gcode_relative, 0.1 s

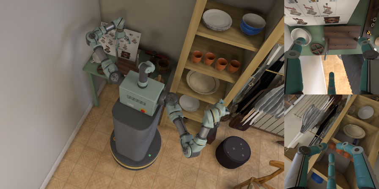R 86 -540 511, 78 -27 -56, 25 96 -11, 30, tips 0 -23 147, 20 11 147, -20 11 147. L 471 423 292, 0 -1 -100, 55 -84 0, 142, tips 0 82 147, 71 -41 147, -71 -41 147. Base. Camera -810 -315 1713, 51 19 -84, 43 -90 6

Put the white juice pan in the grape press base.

T1 G91 G1 X0.0 Y0.0 Z0.0 A0.0 B0.0 C0.0 S30.2
T2 G91 G1 X-3.0 Y23.8 Z-16.0 A-0.2 B-0.1 C1.9 S142.1
